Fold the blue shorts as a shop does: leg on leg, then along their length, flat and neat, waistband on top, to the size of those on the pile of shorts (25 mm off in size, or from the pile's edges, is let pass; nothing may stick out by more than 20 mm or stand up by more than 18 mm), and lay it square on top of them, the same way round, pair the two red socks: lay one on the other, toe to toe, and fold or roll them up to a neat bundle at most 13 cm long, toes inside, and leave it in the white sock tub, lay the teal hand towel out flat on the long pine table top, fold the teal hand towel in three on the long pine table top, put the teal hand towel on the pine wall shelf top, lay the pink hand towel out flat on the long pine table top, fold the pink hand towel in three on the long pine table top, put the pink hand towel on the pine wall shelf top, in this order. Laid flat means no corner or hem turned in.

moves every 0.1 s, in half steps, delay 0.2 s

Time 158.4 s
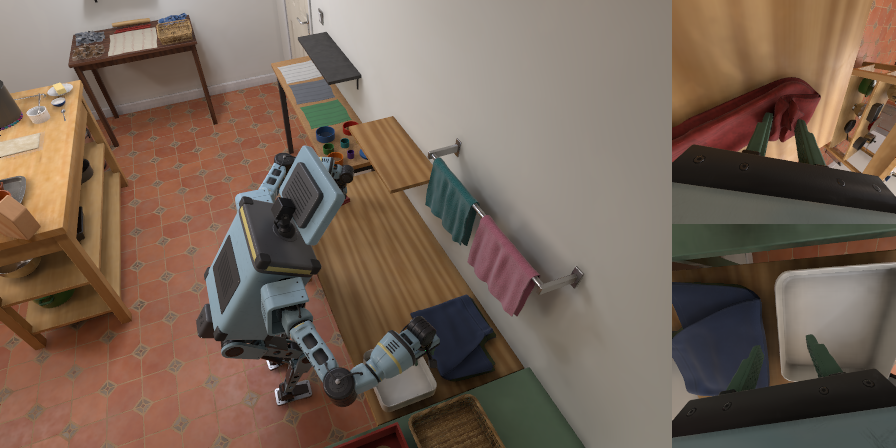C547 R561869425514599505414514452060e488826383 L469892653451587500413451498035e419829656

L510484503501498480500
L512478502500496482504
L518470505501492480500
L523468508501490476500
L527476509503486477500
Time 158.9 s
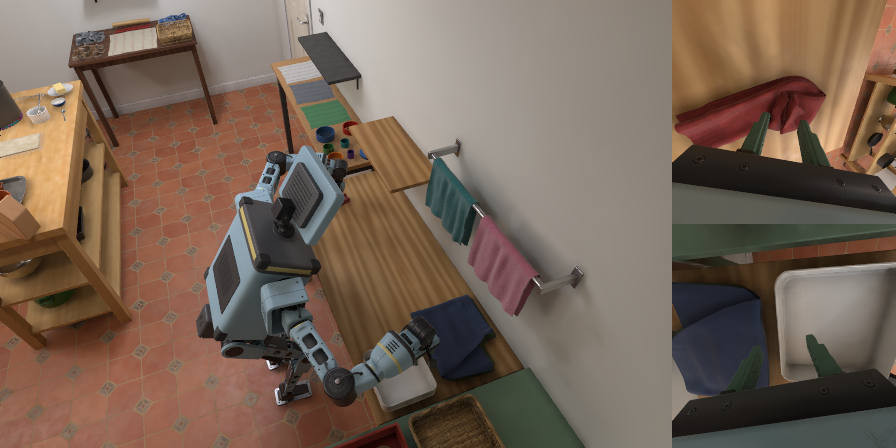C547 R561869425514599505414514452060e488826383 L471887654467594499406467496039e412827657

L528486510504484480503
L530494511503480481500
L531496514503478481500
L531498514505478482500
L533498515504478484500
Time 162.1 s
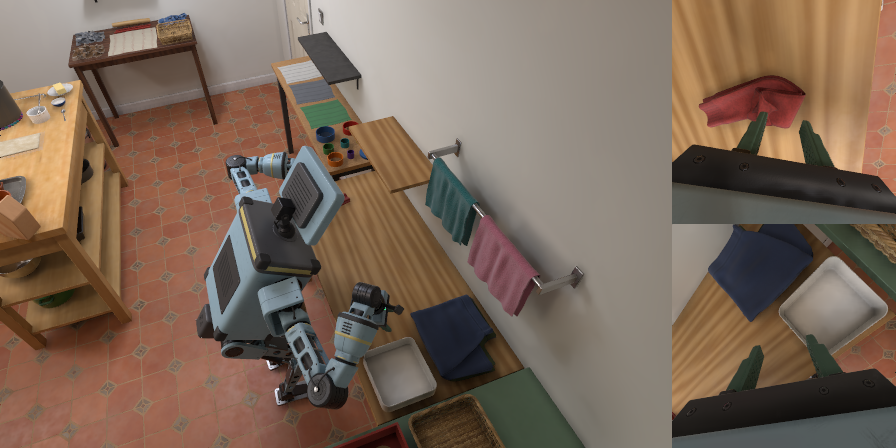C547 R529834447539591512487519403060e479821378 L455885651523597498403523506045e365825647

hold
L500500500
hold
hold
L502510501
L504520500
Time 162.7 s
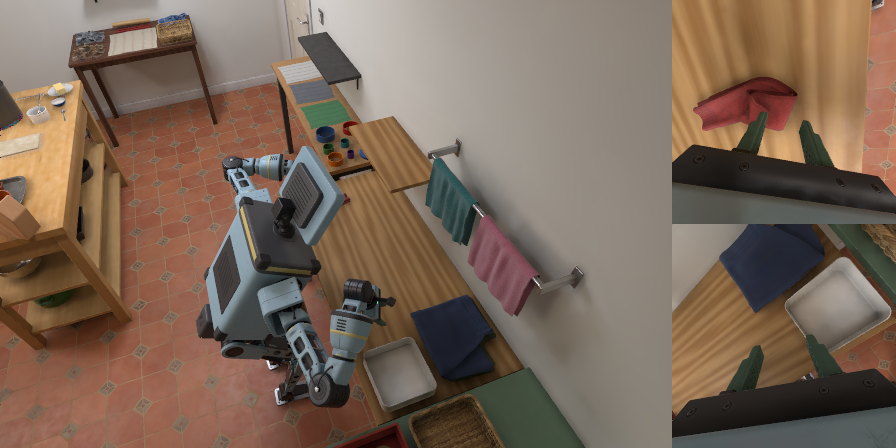C547 R526833449540591514493518402060e479820378 L453886651524597498403524508045e363825647

L504524500
L504522500
L504522500
L503522499
L503514499
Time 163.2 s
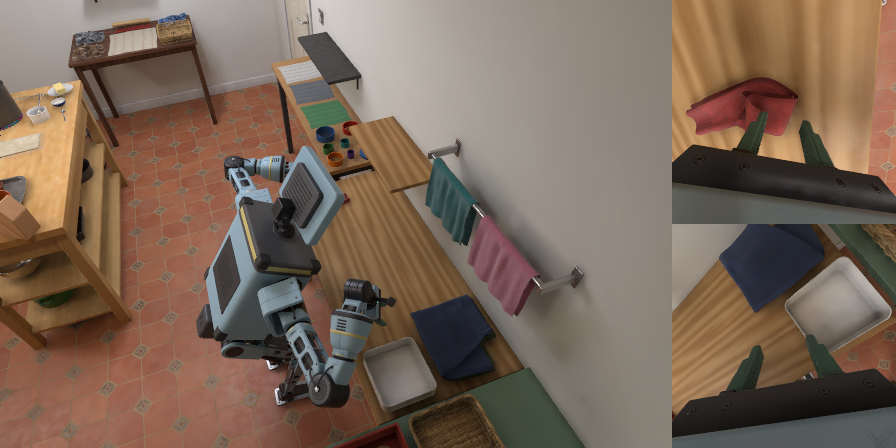C547 R526833449540591514493518402060e479821378 L455891651524597498403524508045e365825648

hold
hold
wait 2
L500502500
L500504500
L500506500
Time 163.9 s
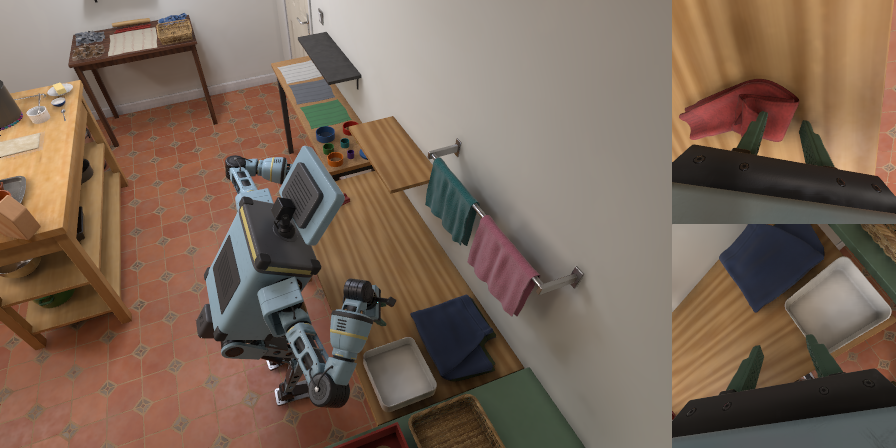C547 R526833449540591514493518402060e479821378 L455894651524597498403524508045e366825648

L502504501
L502504501
L502504501
L500504500
L501504498
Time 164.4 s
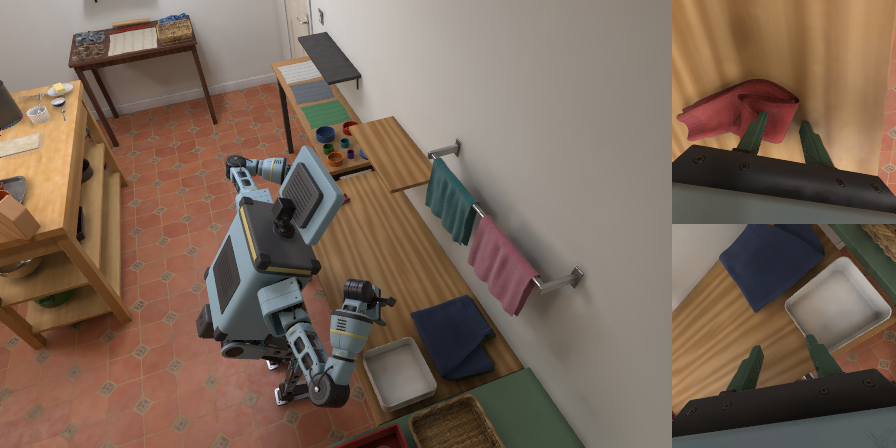C547 R526833449540591514493518402060e479821378 L455895651524597498403524508045e366825648

L503504499
L502506501
L500506500
hold
hold
L500506500
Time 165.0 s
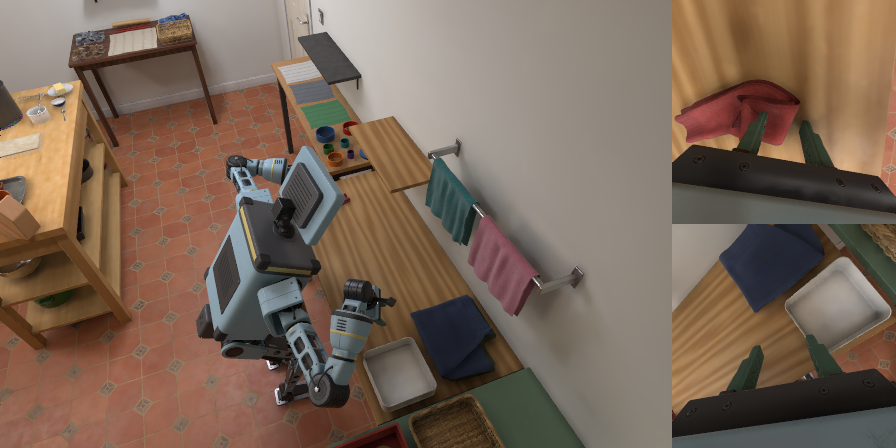C547 R526833449540591514493518402060e479820378 L456896651524597498403524508045e367825648

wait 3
L502504501501500498495
L504504500
L507504499500500500489
L507502499
L507500499500500500495
L507500499
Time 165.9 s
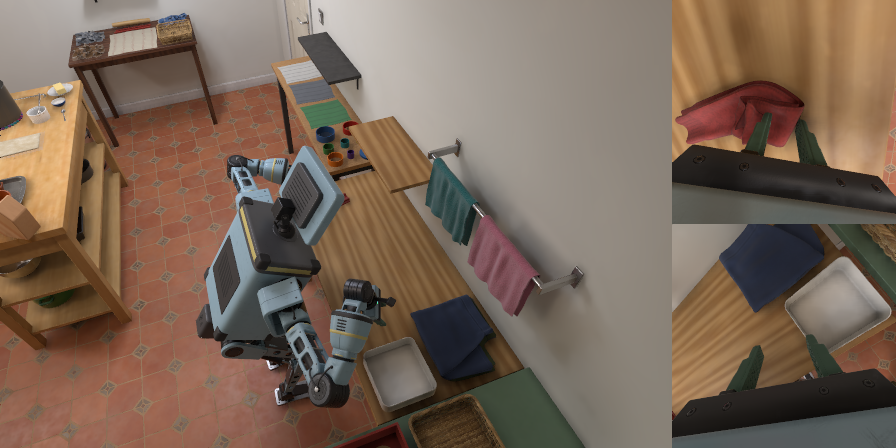C547 R526833449540591514493518402060e479821378 L456896650523597498403524508034e368825649

L506502501501500498492
L506502501
L505502498500500500495
L505502498
L507502499500500500494
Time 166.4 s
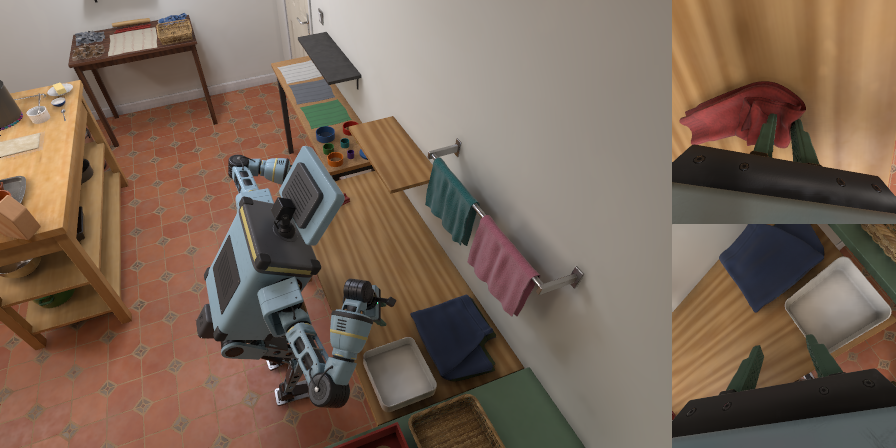C547 R526833449540591514493518402060e479820378 L458896650524597498403525508016e369825650

L507502499
L506504501499500502496
L506502501
L504502500
L507504499
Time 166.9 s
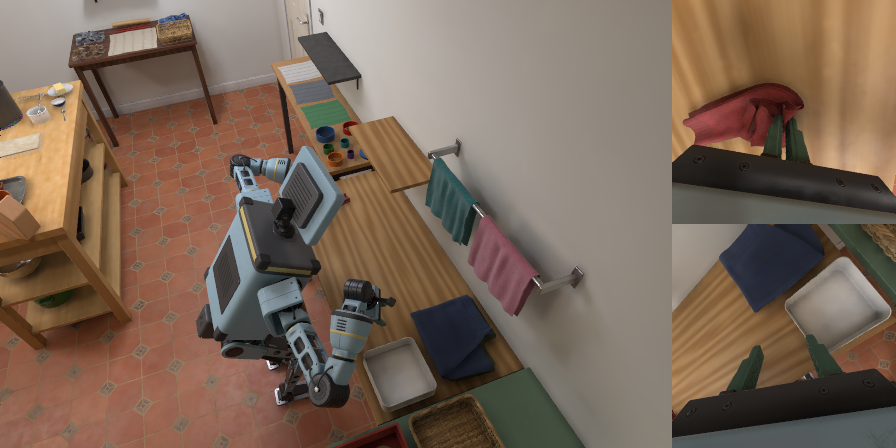C547 R526833449540591514493518402060e479820378 L460896650524597498403524508007e371826650

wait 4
L502504501
hold
hold
L500506500
hold
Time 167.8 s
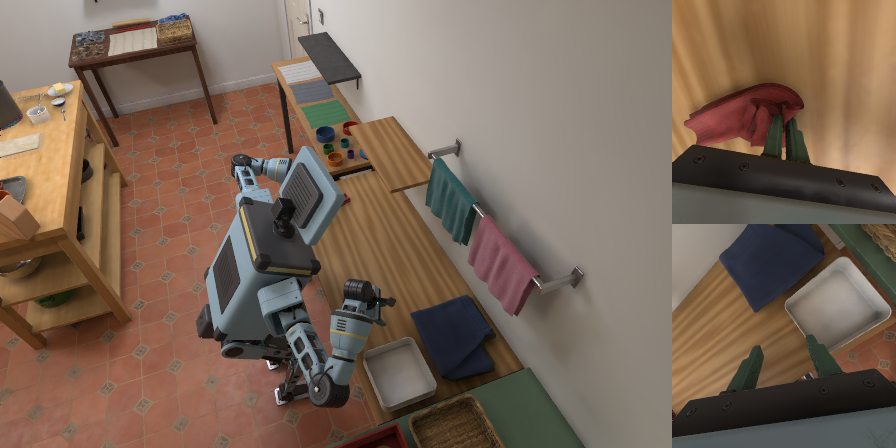C547 R526833449540591514493518402060e479821378 L461896650524597498403524508007e372826651

hold
L508488502499498502500
L513472505499496506500
L523454508500494509500
L529440506499494511500
L529434506500492513500
L529432506500490513500
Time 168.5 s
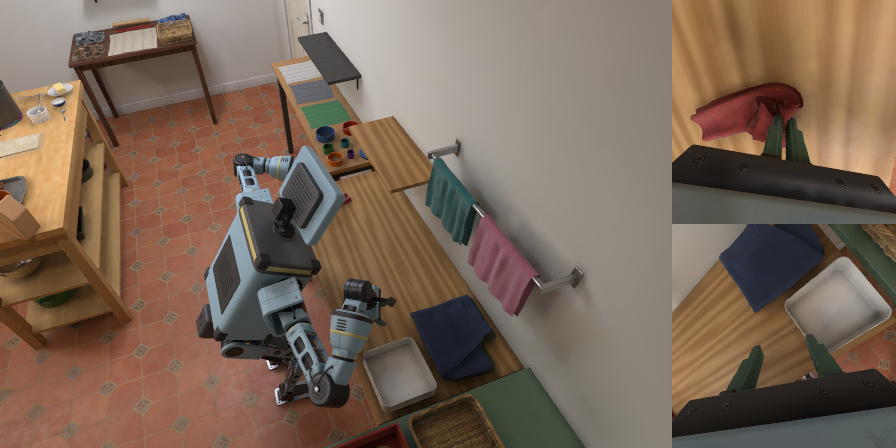C547 R526833449540591514493518402060e479821378 L465889651519598498402520505006e378826653

L530430507499488511500
L531430505499488511500
L532430503501488512500
L530430502501486512500
L527434501499486511500
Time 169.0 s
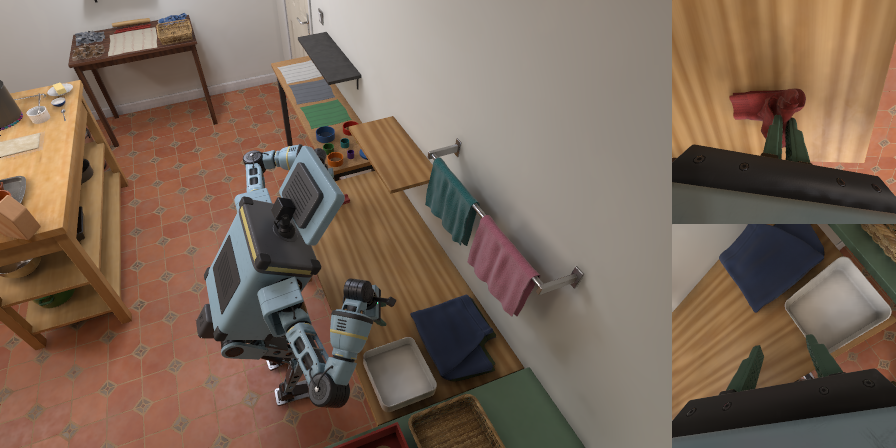C547 R526833449540591514493518402060e479820378 L473870653509600499400508495006e393824656

Re500500500 L522440496500486509500e553478503
L520446488501480507500
L517450480500474504500
L519452469499470502500
L520454461500468500500
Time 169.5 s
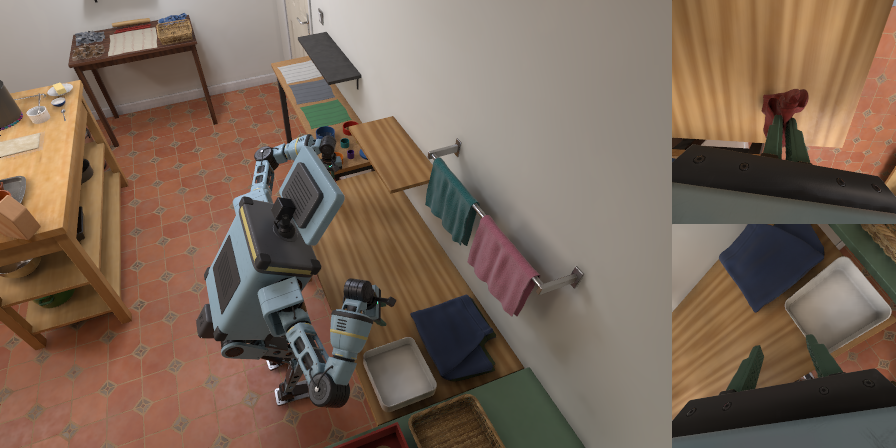C547 R526833449540591514493518402060e479821379 L479853651500600500402500479006e406820657

L523456451500468500500
L524460445500468500500
L527462440500468500500
L528466438500468500500e541470490
L525474439500468500500e533460488
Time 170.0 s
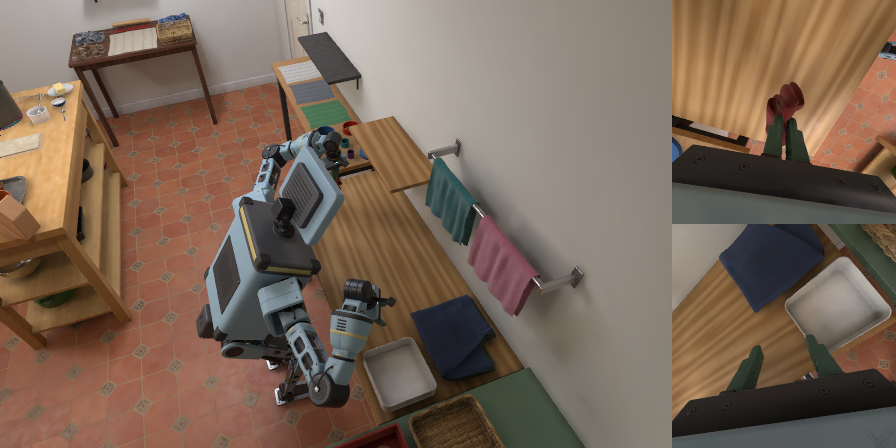C547 R526833449540591514493518402060e479821379 L485841638500600500413500451006e417815656

L524480442500468500500
L522488446498468499500
L523492449498468499500
L523494449500468500500
L521494448500468500500
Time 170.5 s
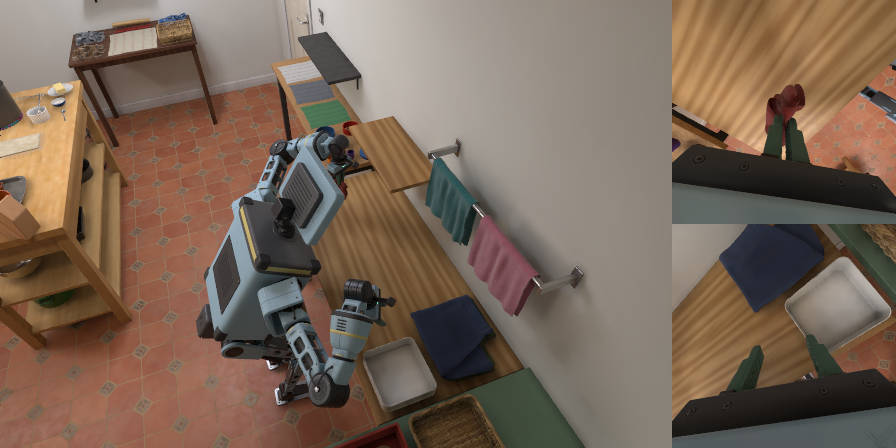C547 R526833449540591514493518402060e479821379 L491835622500600500432500427006e427808652

L521494448498468499500
L521494448498468499500e532478483
L523494449500468500500
L523494449500470500500
L521496448500470500500
